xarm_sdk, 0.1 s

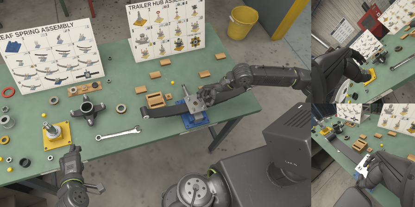R 413 -8 153, -51 51 -69, 86 35 -38, 14, tips 14 21 90, 14 58 91, 5 36 62, -8 34 55, -18 33 50. L 311 516 214, 42 0 -91, -91 0 -42, 36, tips 12 -15 104, 19 -64 105, 6 -64 105, -8 -34 56, -18 -33 50. Base. Camera 40 351 988, 45 -17 -88, -30 -95 3
right.set_servo_cartesian([412.8, -7.9, 153.1, -151.3, -38.4, 93.6])
right.set_gripper_position(143)
right.move_thumb(13.6, 20.7, 90.4)
right.move_index(14.3, 57.5, 91.4)
right.move_middle(5.1, 36.3, 62.3)
right.move_ring(-8.2, 33.6, 55.4)
right.move_little(-17.6, 32.8, 49.7)
left.set_servo_cartesian([311.4, 516.0, 214.3, -154.9, -0.2, -89.9])
left.set_gripper_position(381)
left.move_thumb(12.3, -15.0, 104.4)
left.move_index(19.4, -63.7, 105.1)
left.move_middle(5.7, -63.8, 104.8)
left.move_ring(-7.9, -34.0, 55.8)
left.move_little(-18.1, -32.9, 49.6)
base.move(0.0, 0.0, 0.0)

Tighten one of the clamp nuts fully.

right.set_servo_cartesian([414.4, -11.8, 147.3, -161.0, -34.4, 106.9])
right.move_thumb(13.6, 20.6, 90.4)
right.move_index(14.3, 57.6, 91.3)
right.move_middle(4.9, 36.9, 63.0)
right.move_ring(-8.2, 33.5, 55.3)
right.move_little(-17.9, 33.3, 49.2)
left.set_servo_cartesian([311.4, 515.7, 214.5, -154.9, -0.2, -89.9])
left.move_thumb(12.2, -15.1, 104.4)
left.move_ring(-7.9, -34.1, 55.9)
left.move_little(-17.8, -33.0, 48.9)
base.move(0.0, -0.1, 0.0)
